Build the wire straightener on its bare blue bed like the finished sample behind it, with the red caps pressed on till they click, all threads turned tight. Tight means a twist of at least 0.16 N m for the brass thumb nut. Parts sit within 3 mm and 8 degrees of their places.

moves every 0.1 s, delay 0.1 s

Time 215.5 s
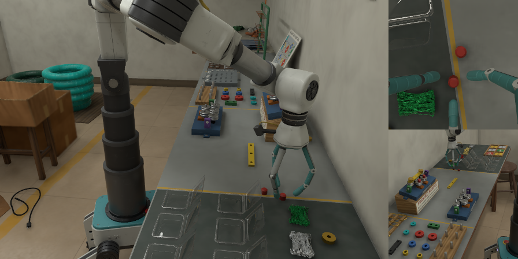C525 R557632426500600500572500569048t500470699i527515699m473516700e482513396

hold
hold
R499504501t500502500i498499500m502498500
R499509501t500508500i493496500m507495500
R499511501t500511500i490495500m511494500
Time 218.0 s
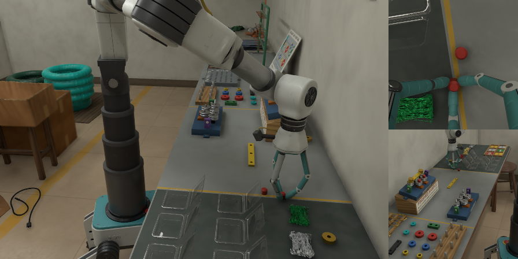C525 R557634426500600500572500569012t500487699i512507699m490506699e482514397

R495472511
R491472521
R488474531
R484478542
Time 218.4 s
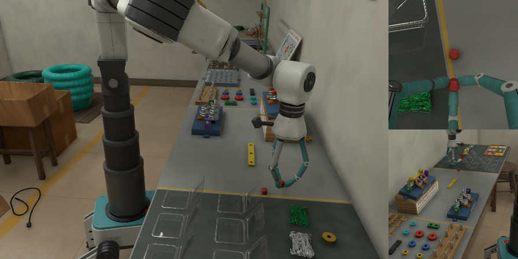C525 R555625431500600500573500569012t500487699i512507699m490506699e480512395

R480483552e508497504
R478487560e512497506
R476490564
R475491566
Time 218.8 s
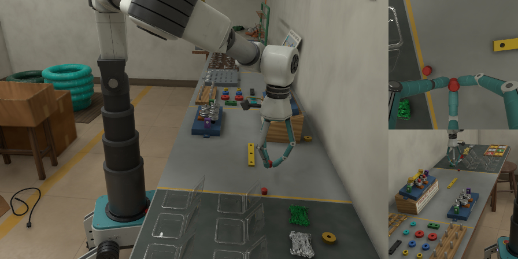C525 R549621450500600500572500569012t500487699i512507699m490506699e483511397

R475491567
R475491567
R475492567e530500520
R475492567
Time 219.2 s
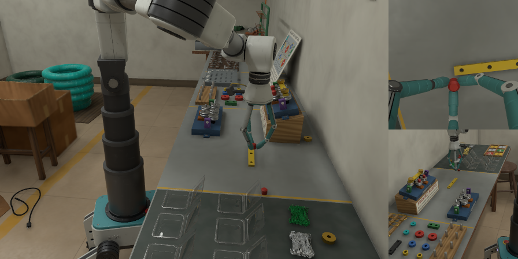C525 R541618472500600499572500569012t500487699i512507699m490506699e493512403

R475491567
R475492567
R475492566501500499500e536505536
R475492567e537504540
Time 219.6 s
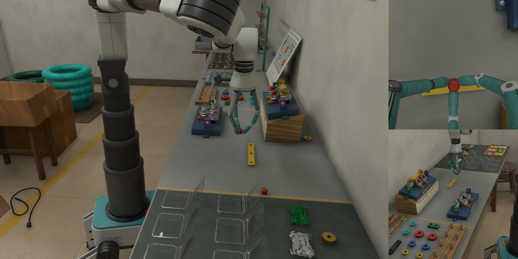C525 R534616495501600500572500569012t500487699i512507699m490506699e506513414

R475491566
R474491567
R475491567
R474492567e533504558
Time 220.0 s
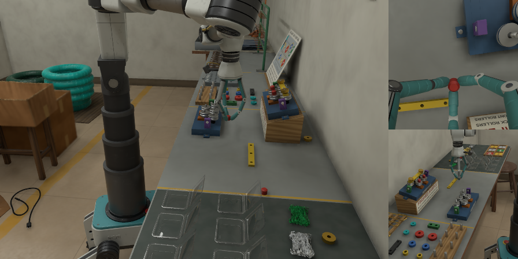C525 R526613517501600500572499569012t500487699i512507699m490506699e520515430

R475492567e530503562
R475492566
R475491566i489492496m510494496
R475493565
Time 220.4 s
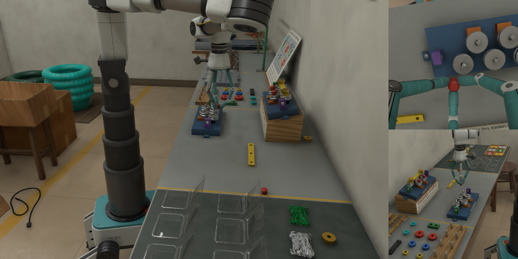C525 R519611540501600500572499569012t500487699i512507699m490506699e530516452

R476496563
R479501555
R483507545501500499500
R488513531e501510532
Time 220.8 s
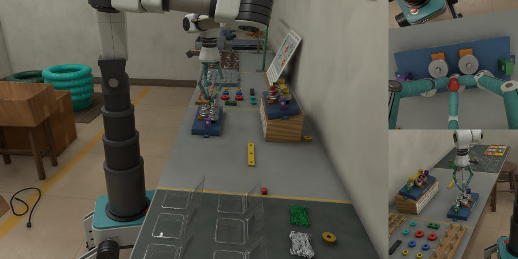C525 R512611559501600500572499569012t500487699i512506699m490506699e534520473

R492518518
R496516509
R498510503
R499504501500500500500
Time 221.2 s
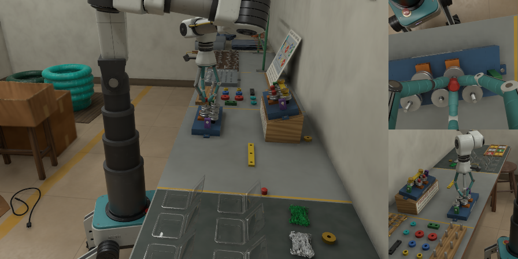C525 R511616564502600500573498569012t500487699i512506699m490506699e534523478

hold
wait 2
R499500501
R500501501499500501500
R500503501
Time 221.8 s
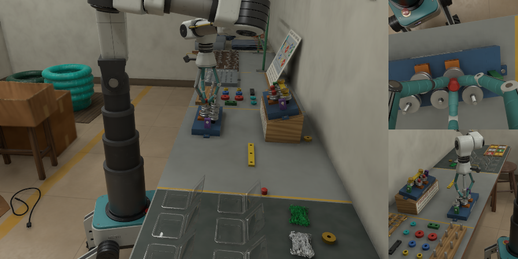C525 R511617564502600500573499569012t500487699i512506699m490506699e534523478

R500504501
R499508501
R499510501
Ri488493495m509494496
